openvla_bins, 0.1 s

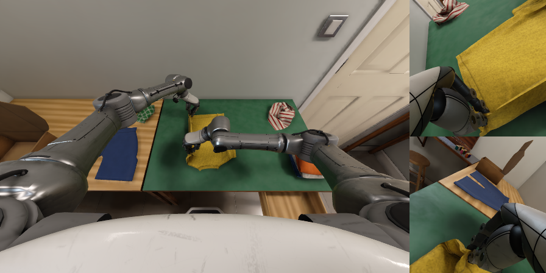R -75 73 711, -16 55 82, -99 -12 -11, 0, tips 17 44 134, 26 56 136, 6 54 136, -11 51 131. L -87 -148 881, -19 57 80, -97 -1 -23, 0, tips 18 -45 134, 27 -55 136, 4 -51 135, -11 -51 131. Base. Head 0 56. Camera 1496, 0 -55 -83

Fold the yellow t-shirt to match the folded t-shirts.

133 128 129 128 124 131 0 128 128 128 128 128 128 128 128 128 128 128 128 130 128 129 127 122 130 0 128 128 128 128 128 128 128 128 128 128 128 128 128 128 128 128 128
